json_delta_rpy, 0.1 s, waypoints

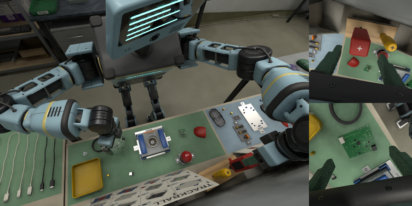R 400 -200 89, 0 0 -100, -91 42 0, 106. L 646 241 257, 0 -1 -100, 6 -100 1, 70. Base. Camera 639 -105 727, -50 17 -85, 29 96 3

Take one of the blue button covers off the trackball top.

{"right": {"position": {"x": 24.7, "y": 79.9, "z": -0.1}, "rotation": {"roll": -0.2, "pitch": 0.2, "yaw": 15.6}}, "left": {"position": {"x": 0.2, "y": 0.6, "z": -0.4}, "rotation": {"roll": -0.1, "pitch": 0.5, "yaw": -0.6}}, "base": {"forward": -0.2, "left": 0.2, "turn_left": 0.0}}
